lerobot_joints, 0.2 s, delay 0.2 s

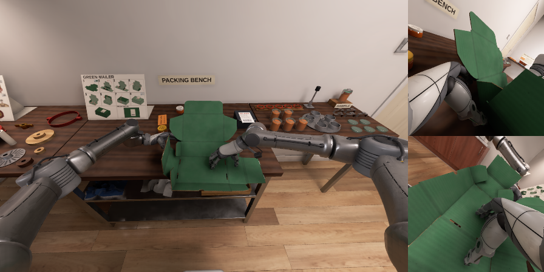R joints 60 54 -72 107 95 -45 -35, 582 -114 796, 1 3 -100, 0 100 3, 104, tips 9 -9 133, 25 112 135, 6 113 135, -12 114 131. L joints 51 41 -50 61 136 -56 -12, 693 127 820, -44 -78 -43, -87 49 0, 91, tips 10 3 134, 25 -105 136, 6 -104 136, -11 -105 131. Torso joints 677. Base. Camera 138 -2 1384, 75 -2 -66, -3 -100 0
{"right_j1.pos": 59.9, "right_j2.pos": 54.1, "right_j3.pos": -72.4, "right_j4.pos": 106.9, "right_j5.pos": 94.7, "right_j6.pos": -45.5, "right_j7.pos": -35.4, "right_grip.pos": 100, "right_thumb_x.pos": 9.0, "right_thumb_y.pos": -8.5, "right_thumb_z.pos": 132.6, "right_index_x.pos": 24.8, "right_index_y.pos": 112.4, "right_index_z.pos": 134.7, "right_middle_x.pos": 6.4, "right_middle_y.pos": 113.0, "right_middle_z.pos": 135.0, "right_ring_x.pos": -11.7, "right_ring_y.pos": 113.6, "right_ring_z.pos": 131.3, "left_j1.pos": 51.1, "left_j2.pos": 41.2, "left_j3.pos": -49.8, "left_j4.pos": 61.2, "left_j5.pos": 135.8, "left_j6.pos": -55.7, "left_j7.pos": -11.7, "left_grip.pos": 88, "left_thumb_x.pos": 9.9, "left_thumb_y.pos": 2.8, "left_thumb_z.pos": 133.8, "left_index_x.pos": 24.6, "left_index_y.pos": -105.0, "left_index_z.pos": 135.8, "left_middle_x.pos": 6.3, "left_middle_y.pos": -104.3, "left_middle_z.pos": 135.6, "left_ring_x.pos": -11.1, "left_ring_y.pos": -105.4, "left_ring_z.pos": 131.4, "t1.pos": 677.5, "forward.pos": 0.0, "left.pos": 0.0, "turn_left.pos": 0.0}

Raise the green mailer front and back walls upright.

{"right_j1.pos": 59.6, "right_j2.pos": 53.4, "right_j3.pos": -73.2, "right_j4.pos": 106.2, "right_j5.pos": 94.3, "right_j6.pos": -45.6, "right_j7.pos": -35.2, "right_grip.pos": 99, "right_thumb_x.pos": 9.7, "right_thumb_y.pos": -5.6, "right_thumb_z.pos": 133.2, "right_index_x.pos": 24.7, "right_index_y.pos": 111.9, "right_index_z.pos": 134.7, "right_middle_x.pos": 6.3, "right_middle_y.pos": 113.0, "right_middle_z.pos": 136.6, "right_ring_x.pos": -11.3, "right_ring_y.pos": 113.3, "right_ring_z.pos": 131.4, "left_j1.pos": 55.4, "left_j2.pos": 35.4, "left_j3.pos": -48.1, "left_j4.pos": 48.6, "left_j5.pos": 134.5, "left_j6.pos": -68.4, "left_j7.pos": -17.0, "left_grip.pos": 88, "left_thumb_x.pos": 10.3, "left_thumb_y.pos": 2.5, "left_thumb_z.pos": 134.4, "left_index_x.pos": 24.7, "left_index_y.pos": -103.8, "left_index_z.pos": 135.6, "left_middle_x.pos": 6.3, "left_middle_y.pos": -104.5, "left_middle_z.pos": 135.6, "left_ring_x.pos": -11.2, "left_ring_y.pos": -105.6, "left_ring_z.pos": 131.4, "t1.pos": 676.7, "forward.pos": 0.0, "left.pos": 0.0, "turn_left.pos": 0.0}
